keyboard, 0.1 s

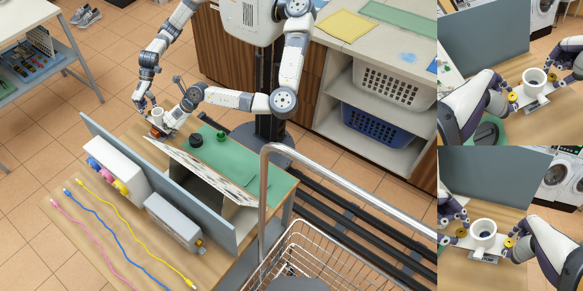R -387 1064 1015, 26 91 -32, -76 -1 -65, 19, tips 15 23 124, 15 71 126, 6 44 72, -10 39 63, -22 40 56. L -293 1063 935, -29 91 31, 72 -1 69, 17, tips 15 -25 124, 15 -68 125, 7 -45 63, -10 -43 56, -22 -41 51. Base. Camera 1146, -7 79 61, 100 8 0

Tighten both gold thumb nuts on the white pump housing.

R> q10 x1 middle 0 0 1 little 0 0 1 L> d1 q10 x1 middle 0 1 4 ring 0 0 1 little 0 1 1
